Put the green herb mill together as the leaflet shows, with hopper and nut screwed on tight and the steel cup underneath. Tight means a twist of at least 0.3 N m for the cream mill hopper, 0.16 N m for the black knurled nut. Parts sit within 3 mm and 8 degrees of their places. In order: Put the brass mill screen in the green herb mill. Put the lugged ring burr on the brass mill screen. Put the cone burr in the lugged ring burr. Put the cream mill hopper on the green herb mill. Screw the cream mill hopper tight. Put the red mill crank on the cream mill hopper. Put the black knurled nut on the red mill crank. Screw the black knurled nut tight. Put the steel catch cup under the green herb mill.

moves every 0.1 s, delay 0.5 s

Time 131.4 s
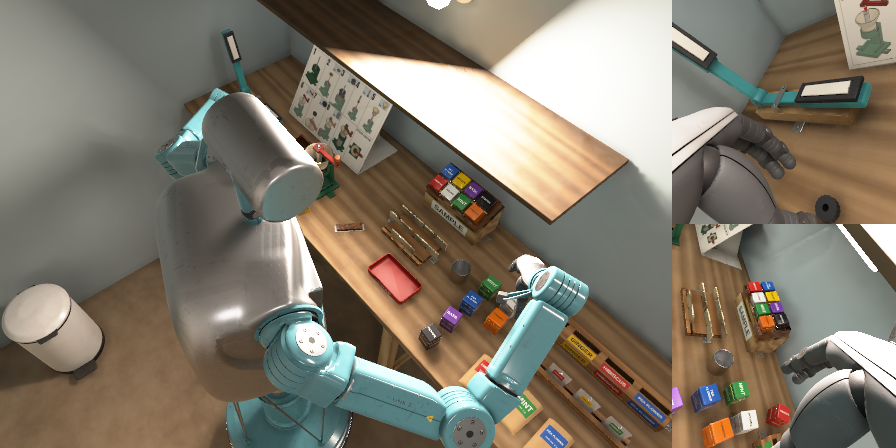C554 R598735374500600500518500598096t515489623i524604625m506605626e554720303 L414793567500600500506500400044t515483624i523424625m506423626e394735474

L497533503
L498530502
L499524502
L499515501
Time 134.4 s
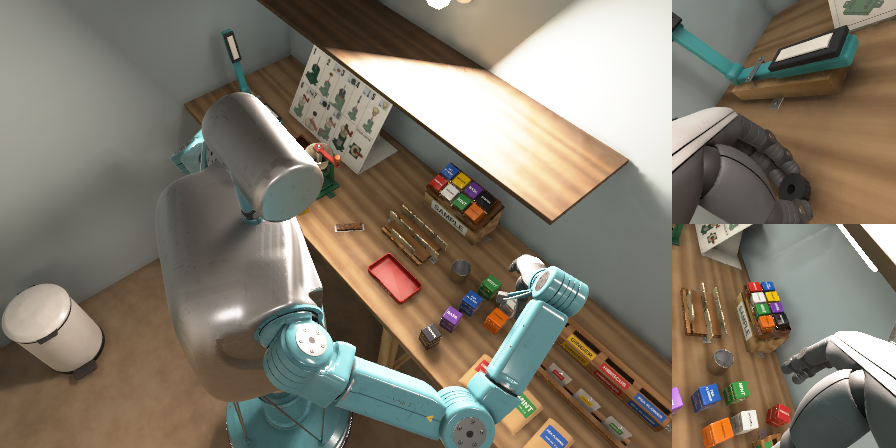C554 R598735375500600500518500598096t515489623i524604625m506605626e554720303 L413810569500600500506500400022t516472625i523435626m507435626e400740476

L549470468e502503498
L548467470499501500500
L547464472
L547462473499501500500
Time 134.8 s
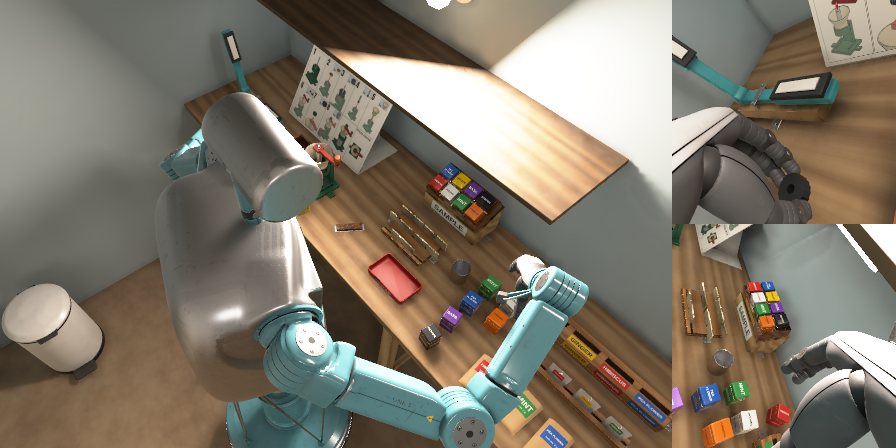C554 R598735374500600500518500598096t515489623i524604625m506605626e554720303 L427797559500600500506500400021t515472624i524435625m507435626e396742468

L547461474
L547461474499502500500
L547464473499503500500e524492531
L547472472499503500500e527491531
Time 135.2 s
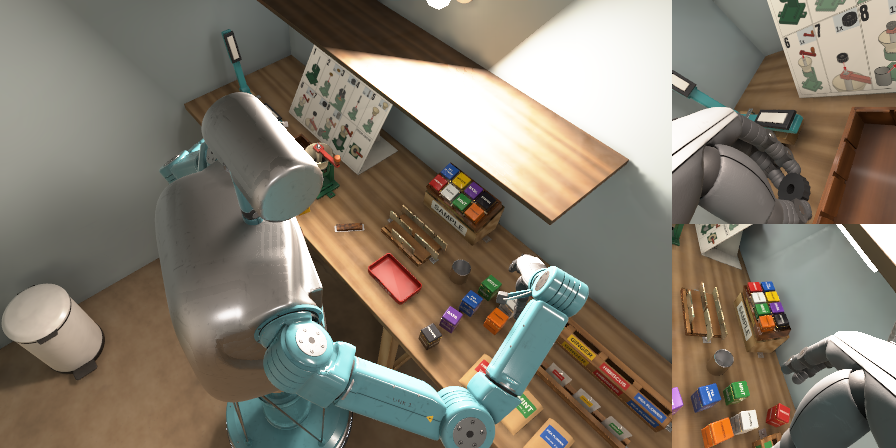C554 R598735374500600500518500598096t515489623i524604625m506605626e554719303 L447783546500600501506501400021t515471624i524435625m506436625e398743469

L545481473499504500500e529492528
L536494478500504500500
L525505484500504500500
L513510491
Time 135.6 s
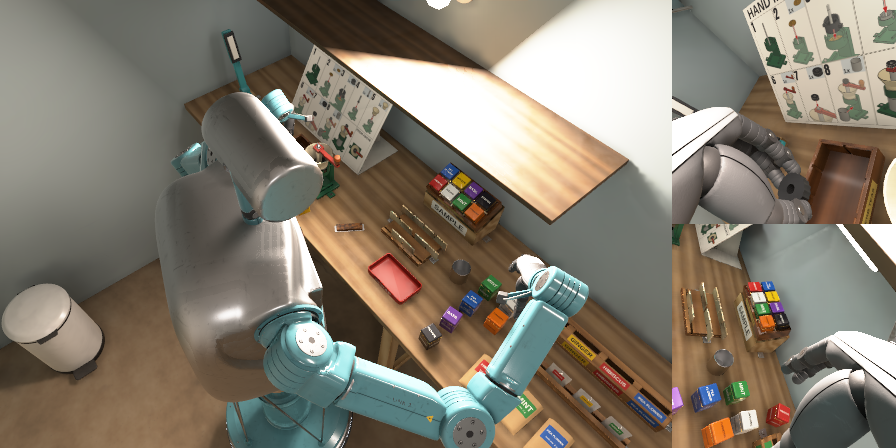C554 R598735374500600500518500598096t515489623i524604625m506605626e554719303 L466767534500600500504500400021t515471624i524435625m506436625e406742480

L505509497
L501506500
hold
hold
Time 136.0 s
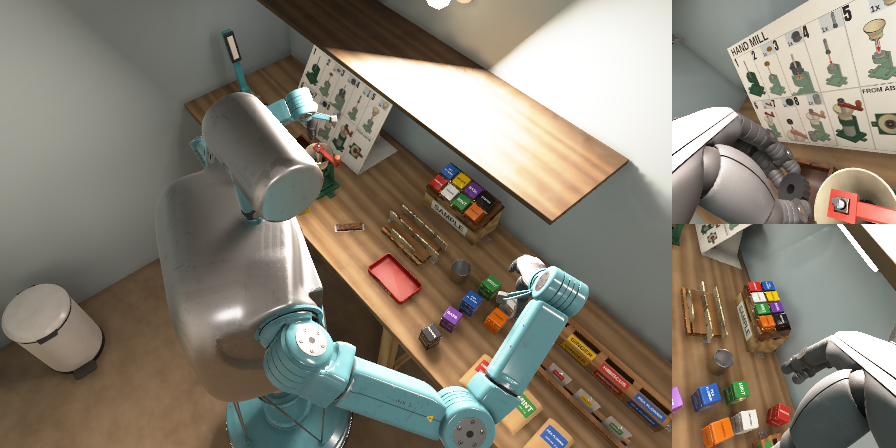C554 R598736374500600500518500598096t515489623i524604625m506605626e554720303 L483761524499600501499501400021t515471624i524435625m506436625e416740488

hold
hold
hold
L499500500
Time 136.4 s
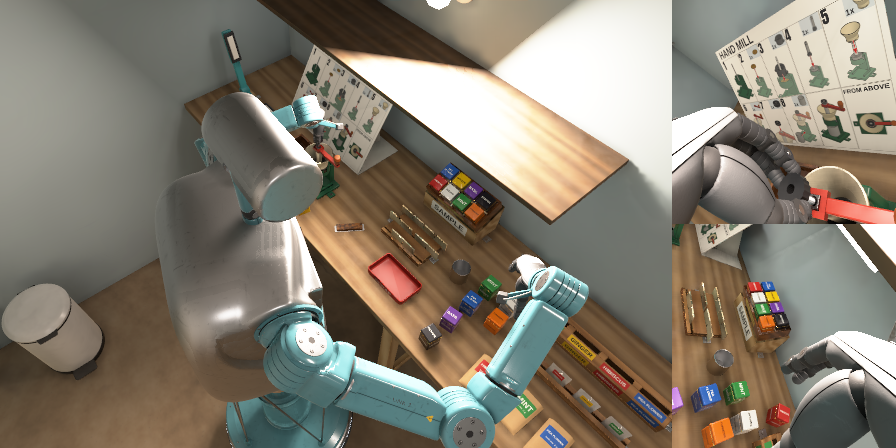C554 R598735375500600500518500598096t515489623i524604625m506605626e554720303 L485764523500600500498500400021t515471624i524435625m506436625e416741487

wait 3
L500501499
L501503499499500501500
L501505499
L500505500
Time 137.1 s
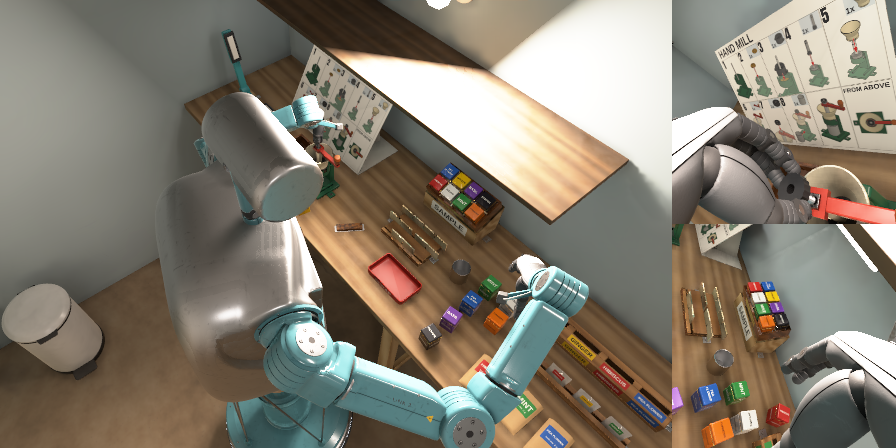C554 R598735374500600500518500598096t515489623i524604625m506605626e554720303 L485764523500600500498500400021t515471624i524435625m506436625e416741487

L500506500
L500506500
L500506500
L500505500i498506498m501506498
L500504500
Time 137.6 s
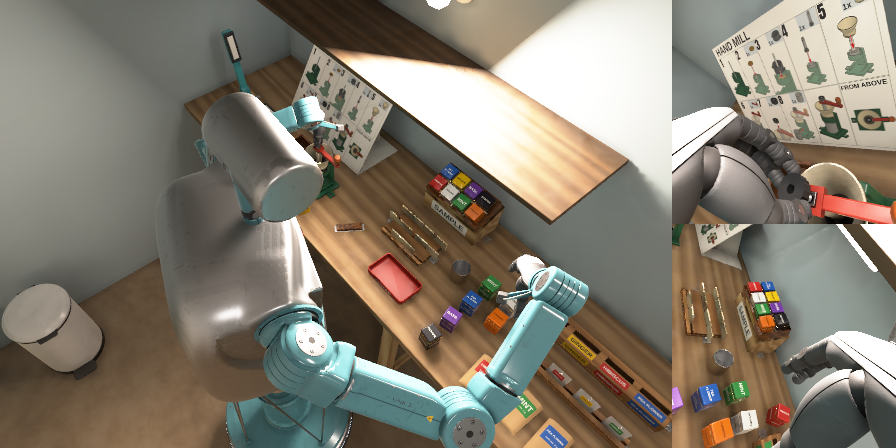C554 R598735375500600500518500598096t515489623i524604625m506605626e554720303 L485766522499600499498499400021t515471624i524435625m506436625e416741487

L500500500
hold
hold
hold
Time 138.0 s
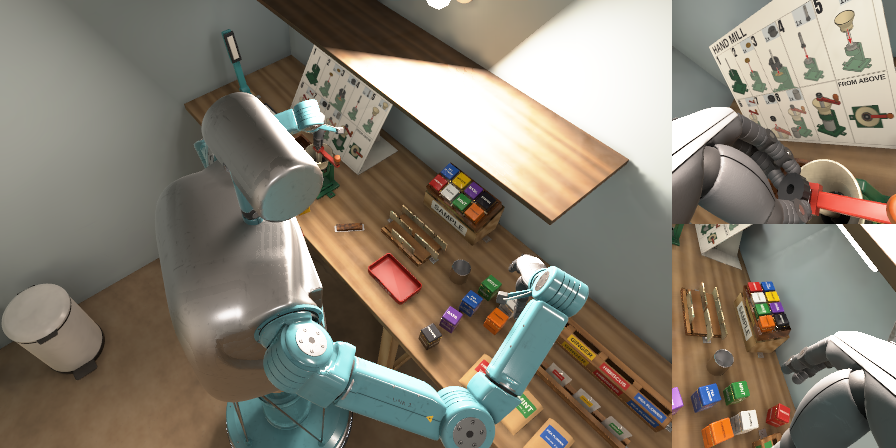C554 R598735374500600500518500598096t515489623i524604625m506605626e554720303 L485768522499600500498500400021t515471624i524436625m506436625e416742486

hold
hold
L500500500500503500500
L500501500499514500500
L500501500499526500500
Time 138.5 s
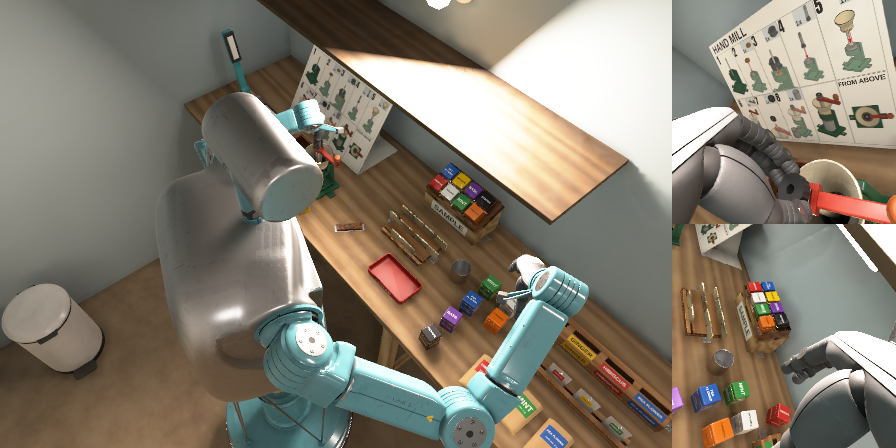C554 R598735374500600500518500598096t515489623i524604625m506605626e554720303 L485768522499600499498499400021t515472624i523435625m507435625e416742486

L500502500499539500500
L500502500499548499500
L499501499499552499500
L499501500499553499500
L500502500499553499500
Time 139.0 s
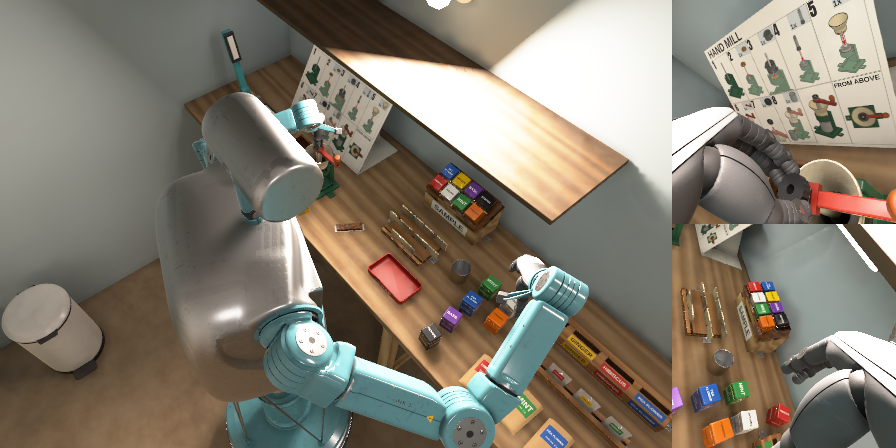C554 R598735374500600500518500598096t515489623i524604625m506605626e554720303 L485768522499600499484499401021t515472624i523435625m507435625e411740485

L500502500499552499500
L500502500499552499500
L500502500499553499500
L500502499499553499500
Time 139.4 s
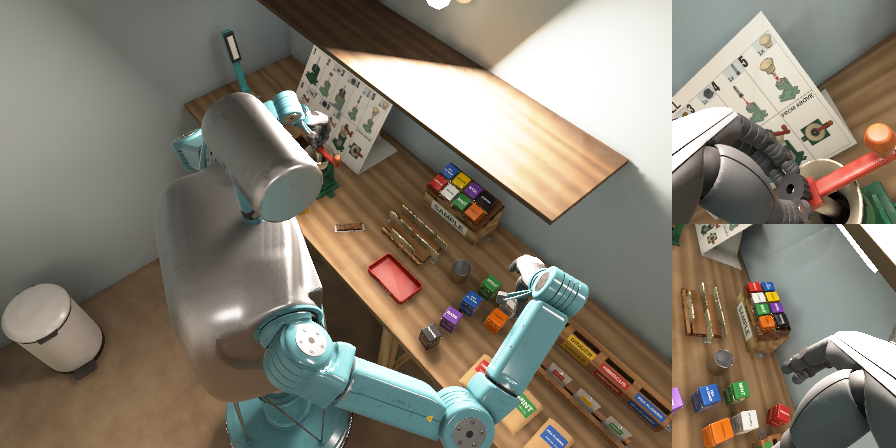C554 R598735374500600500518500598096t515489623i524604625m506605626e554720303 L485768522498600499425498434021t516471624i523435625m507435625e400732483

L500502499499553500500
L500501499499547500500
L500501499499537500500
L500501499499523500500
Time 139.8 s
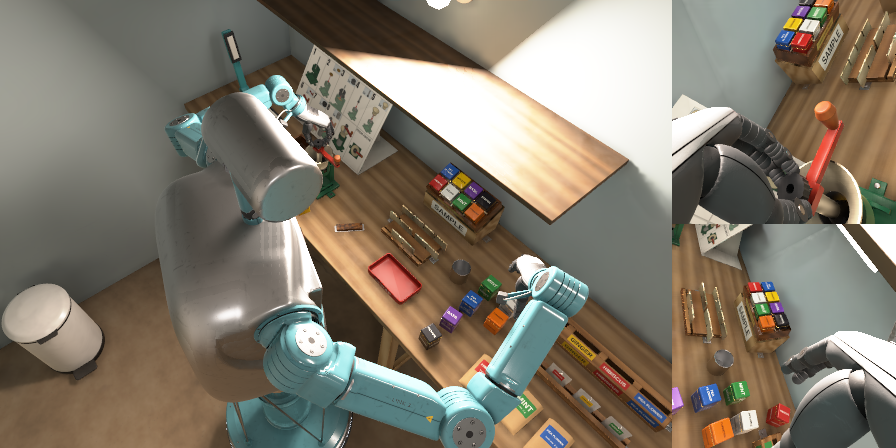C554 R598735374500600500518500598096t515489623i524604625m506605626e554720303 L485768522498600499400498505021t516471624i523435625m507435625e403724491

hold
L499501500500503501500
hold
hold
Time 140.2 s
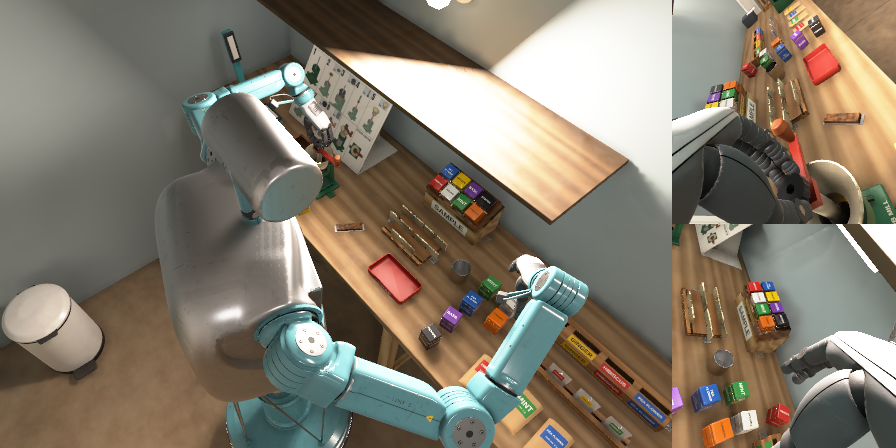C554 R598735375500600500518500598096t515489623i524604625m506605626e554720303 L485768522499600499427500568021t516472625i523436625m507436625e415715501

Lt500487496i500505499m499505498
L500501499499501500500t500494498i500502499m500502499
Lt500501500i499500500m501500500
L500502499500491500500i499499500m501499500
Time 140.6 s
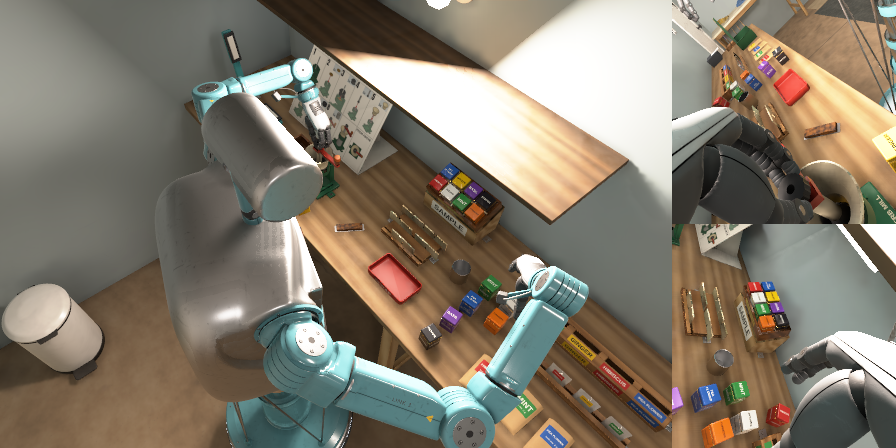C554 R598735374500600500518500598096t515489623i524604625m506605626e554720303 L485768523499600499438500578021t516472625i523435625m507436625e417713503

L500502499500478500500t500501500i500498500m500498500
L499502500500462501500t500501500i500497500m500497500
L499500500501450501500t501502500i500496500m500496500
L499500500501444500500t500509499i500491500m500491500
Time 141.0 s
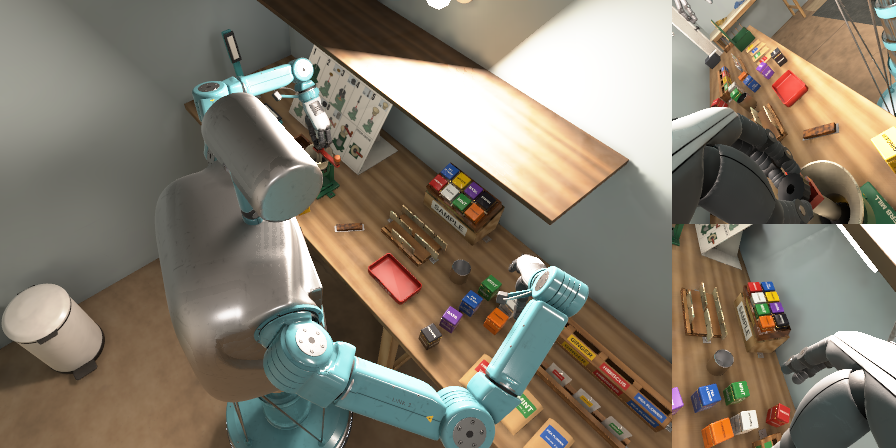C554 R598735375500600500518500598096t515489623i524604625m506605626e554720303 L485768522499600499438500579023t516473624i523435625m507436625e418713503

L499499500501443500500t500513500i501486501m499486500
L499500500500444500500t499512500i501487501m499487500
L500500500500444500500
L500501500500444500500
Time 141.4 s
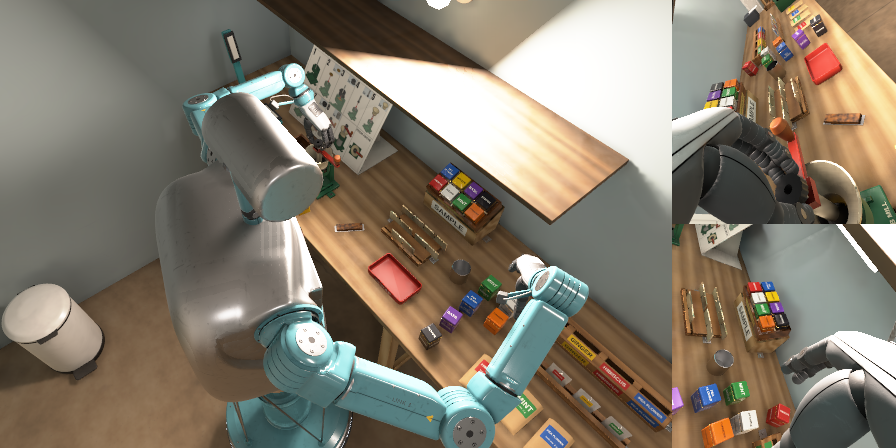C554 R598735375500600500518500598096t515489623i524604625m506605626e554720303 L485769522498600499408499539028t516475625i523432625m507432625e407722495

L501500501501443500500
L501500501501443500500
L500500501501444500500
L500500501501454500500
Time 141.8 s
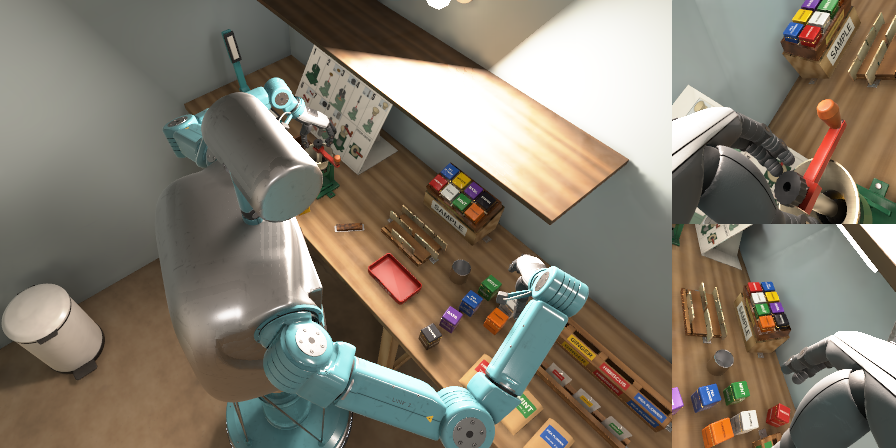C554 R598735374500600500518500598096t515489623i524604625m506605626e554720303 L484769522499600498409498459056t515489625i524417626m506418625e398728484

L500499501501468500500
L499500501501483501500
hold
hold
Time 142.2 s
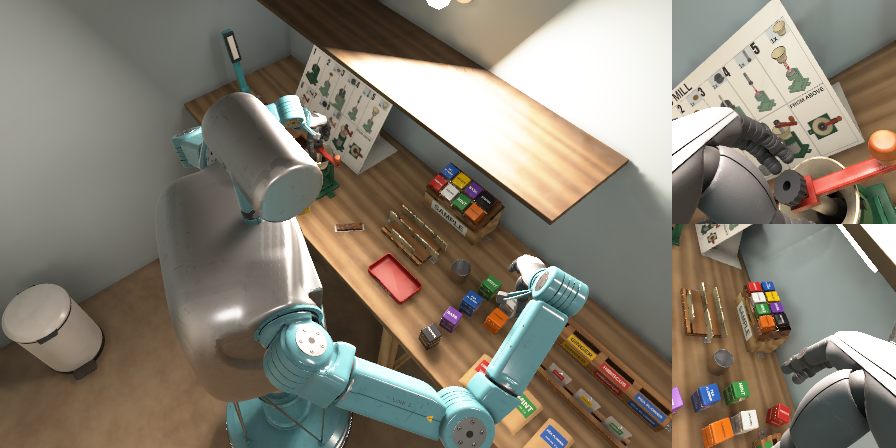C554 R598735374500600500518500598096t515489623i524604625m506605626e554719303 L485769522500600498468498405058t515490625i524417626m506417625e406736484

hold
hold
hold
L501499505
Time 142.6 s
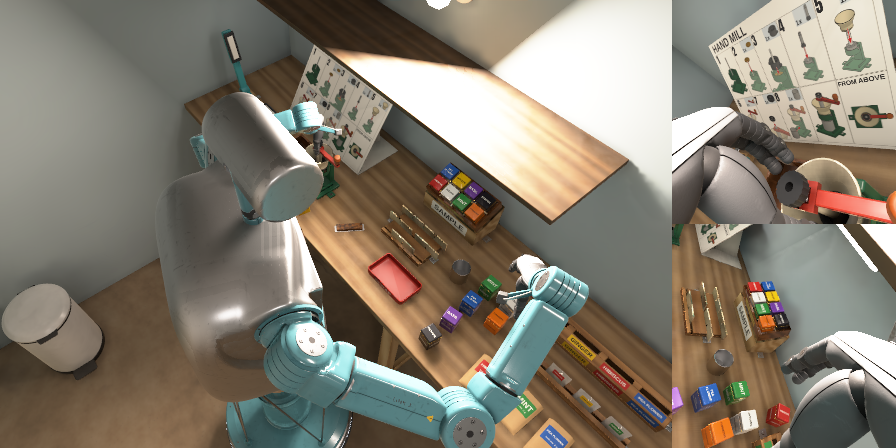C554 R598735375500600500518500598096t515489623i524604625m506605626e554719303 L485769522500600500498500400058t515490625i524417626m506417625e414739487

L502499510
L502499512
L500500512
L495500510
L490500508
L489500509500500500500t499496500
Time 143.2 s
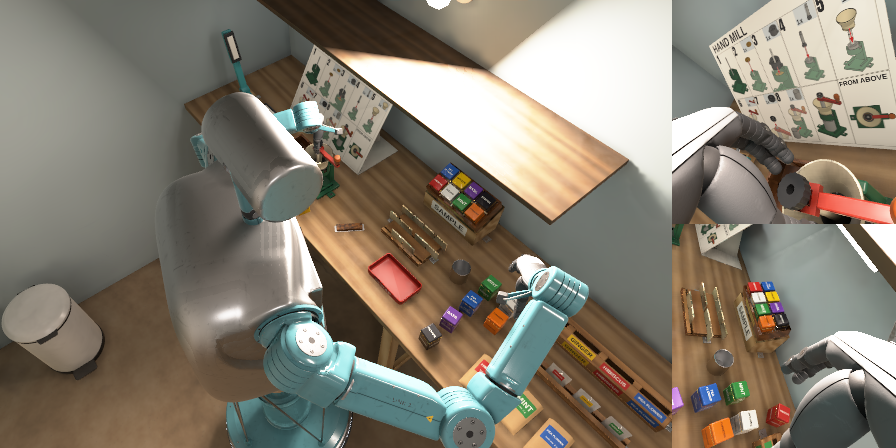C554 R598735374500600500518500598096t515489623i524604625m506605626e554720303 L485769524500600500498500400058t515490625i524417626m506417625e414739488

L492500512t499494500
L498500513t499493500
L504500513t501491500
L510500510t503491500
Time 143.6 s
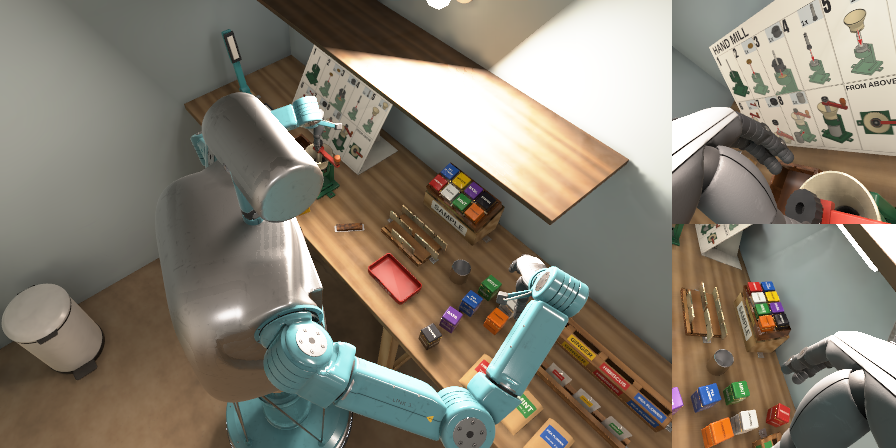C554 R598735374500600500518500598096t515489623i524604625m506605626e554720303 L483768528500600500497500400062t516494624i524417626m506417625e413738488

L515500507t506491500
L517500501t508494500
L517500496t513496501
L514500490t514503501
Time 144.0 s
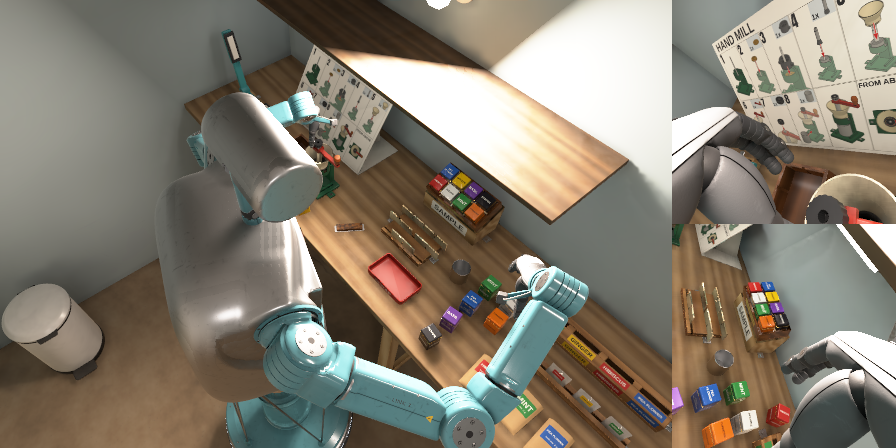C554 R598735374500600500518500598096t515489623i524604625m506605626e554720303 L482769533500600499497499400062t510493624i524417626m506417625e413737488

L508501486t511509501
L501501485t506511501
L495500488t502509501
L491500491t496505500
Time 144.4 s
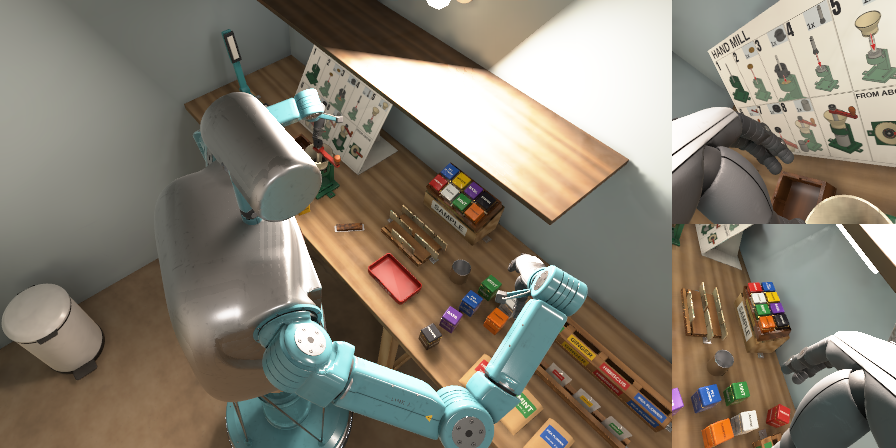C554 R598735375500600500518500598096t515489623i524604625m506605626e554720303 L487768535500600500497500400047t511478623i524417626m506417625e417737491

L488500494t493501500
L486500499t493500500
L485500504t492498500
L488501509
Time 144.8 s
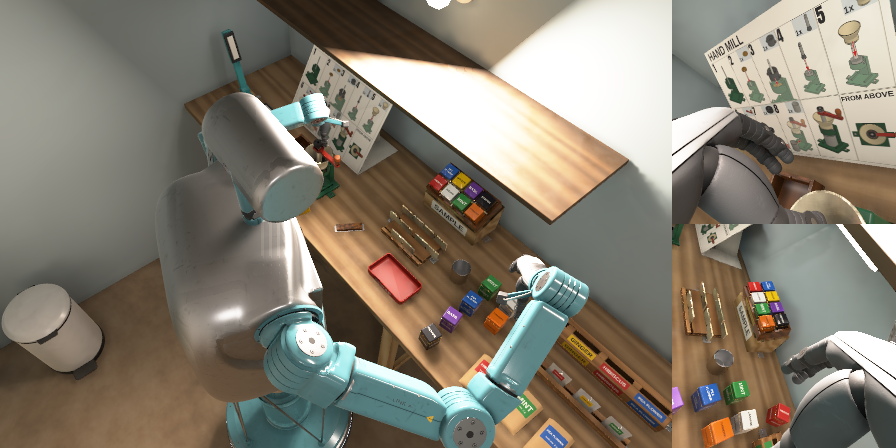C554 R598735374500600500518500598096t515489623i524604625m506605626e554720303 L488768529500600500497500400057t522489624i524417626m506417625e418738490

L493501513t495495500
L500500513t498495500
L505499512t500495500e504494507
L510500510t502495500e508494509
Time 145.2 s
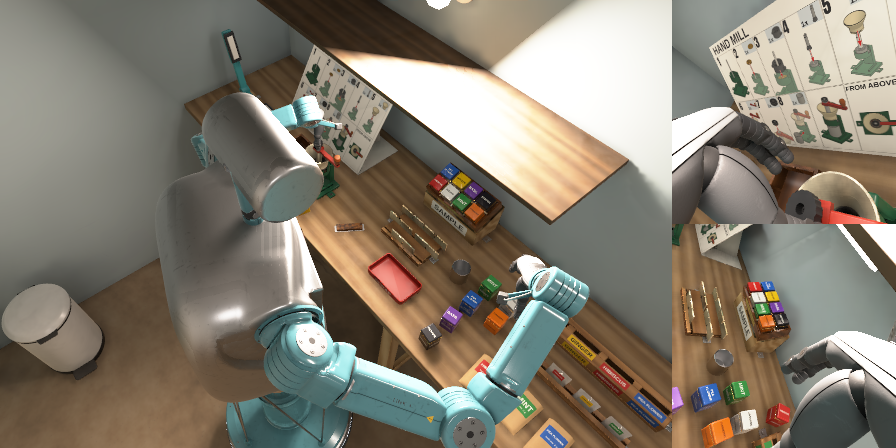C554 R598735374500600500518500598096t515489623i524604625m506605626e554720303 L483768528500600500497500400062t517494625i524417626m506417625e413739487

L514500507t505495500
L516500501t509496500
L517500495t512499501
L514500490t513505501
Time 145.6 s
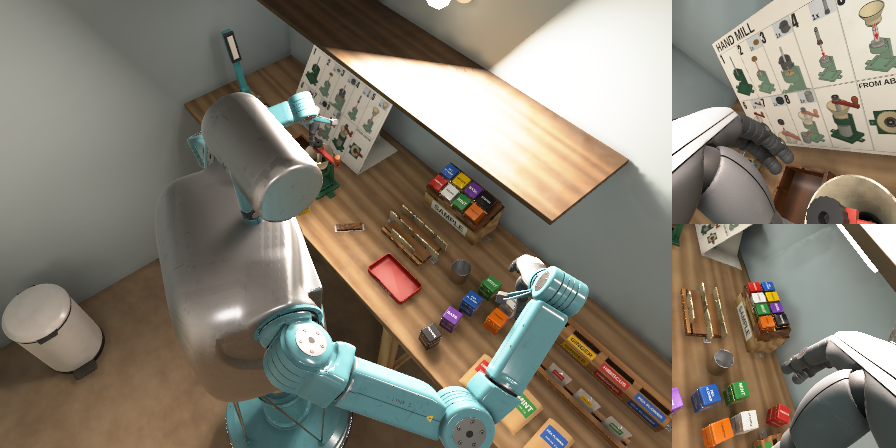C554 R598735374500600500518500598096t515489623i524604625m506605626e554719303 L482769533500600499497499400060t509491624i524417626m506417625e413737488

L509501486t512510502
L501502484t507513501
L495501486t501511500
L491500491t498506500
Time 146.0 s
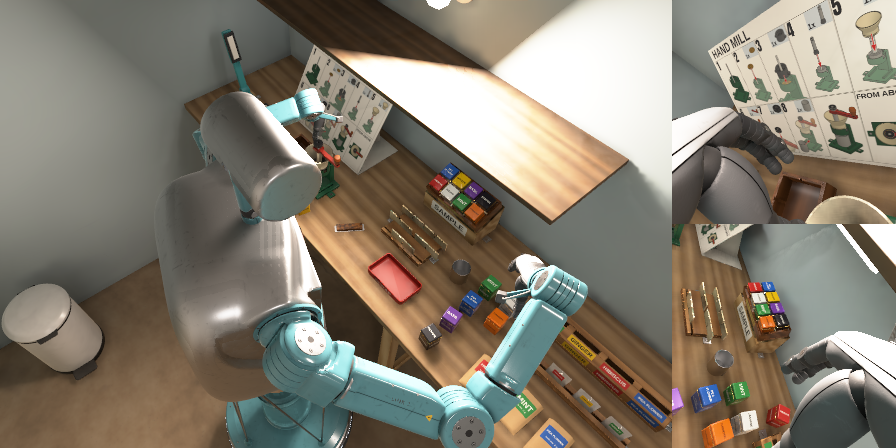C554 R598735375500600500518500598096t515489623i524604625m506605626e554719303 L487768535500600500497500400047t509479623i524417626m506417625e417736491

L488500495t495501500
L486500499t495498500
L486500504t494497500
L489501509t495495500
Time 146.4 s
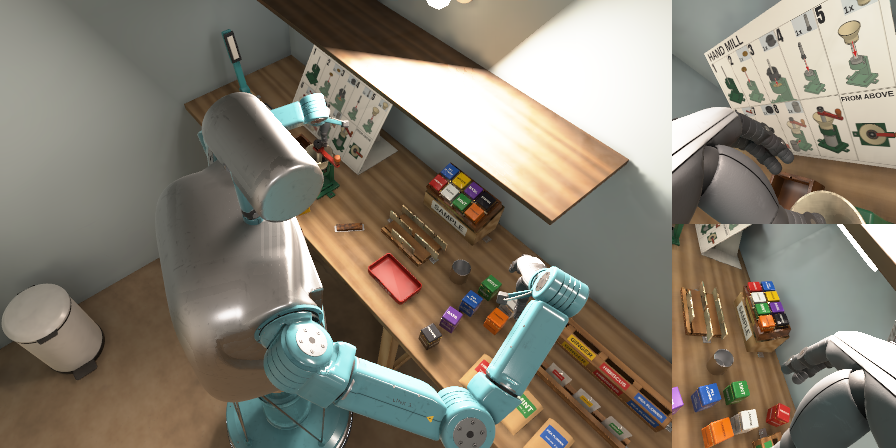C554 R598735374500600500518500598096t515489623i524604625m506605626e554719303 L488768529500600500497500400058t521490624i524417626m506417625e418737490

L493501512t495494500
L499500514t497493500
L504500514t499492500e504494507
L510500510t502493500e508494509
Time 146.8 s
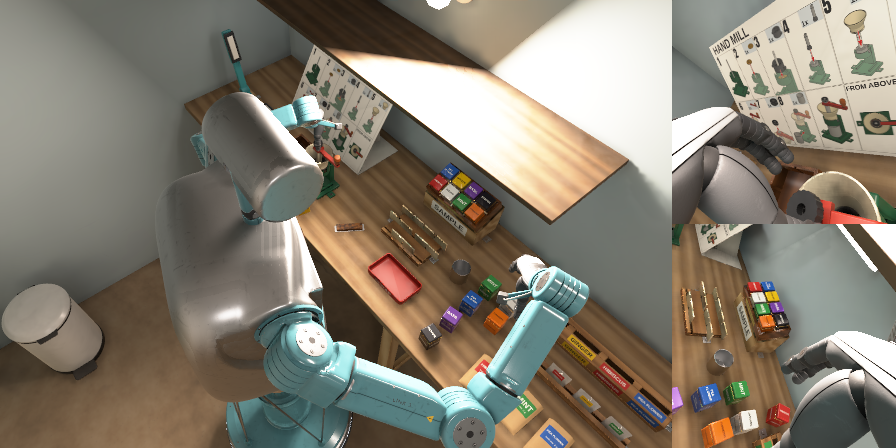C554 R598735374500600500518500598096t515489623i524604625m506605626e554719303 L483768528500600500497500400062t518494624i524417626m506417625e413738487

L514499506t505494500e511496510
L517500501t508496501
L518500496t511499501
L514500490t512505502
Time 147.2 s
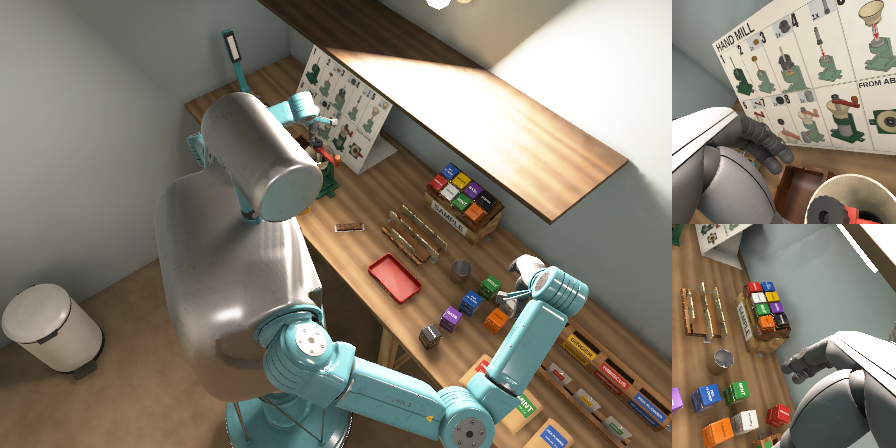C554 R598735375500600500518500598096t515489623i524604625m506605626e554719303 L482769533500600499497499400060t509491624i524417626m506417625e412737488

L508501486t510510501
L501501485t506513501
L496501487t501513500
L491501491t498509500
